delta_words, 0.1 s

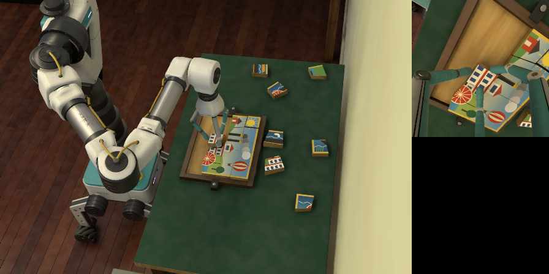R -104 1305 1018, 0 100 -2, 98 -1 -20, 40, tips 0 -24 198, 24 13 199, -24 12 199. Base. Camera 1354, -8 78 62, 99 10 0

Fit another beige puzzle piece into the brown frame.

R right 3 down 14 near 1 tipnear 8 tipright 1 close 15t500502500i493499498m507499498 B500500500
